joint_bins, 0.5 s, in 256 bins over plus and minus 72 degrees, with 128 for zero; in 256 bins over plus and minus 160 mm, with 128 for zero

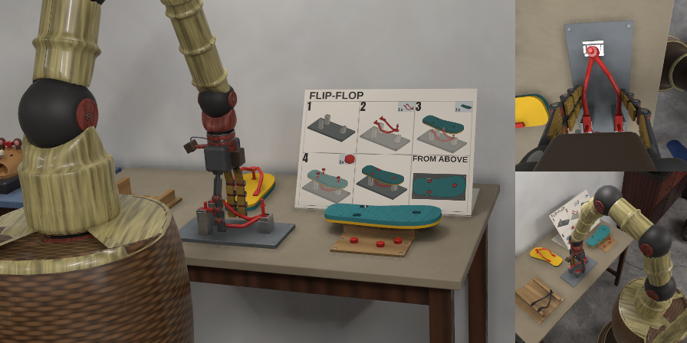R joints 22 24 41 91 0 24 85, 517 -197 42, 1 0 -100, -95 30 -1, 77. Torso joints 267. Camera -1309 -463 723, 95 10 -30, 8 -99 -8

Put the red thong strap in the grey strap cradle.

128 128 128 128 128 128 128 189 128
